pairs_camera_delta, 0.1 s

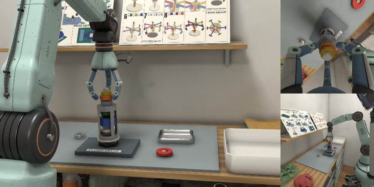R -117 4 1214, 2 98 20, -10 20 -97, 55, tips 0 -35 146, 31 18 147, -31 18 147. Base. Camera 450, -3 -98 -20

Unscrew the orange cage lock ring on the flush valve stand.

position x=+0 y=+0 z=+0 rotation rx=-0.1 ry=-2.9 rz=-0.6 grip=-9 thumb thumb_x=+0 thumb_y=+4 thumb_z=+1 index index_x=-4 index_y=-3 index_z=+0 middle middle_x=+5 middle_y=-3 middle_z=+0 | base forward=+0 left=+0 turn_left=+0.0
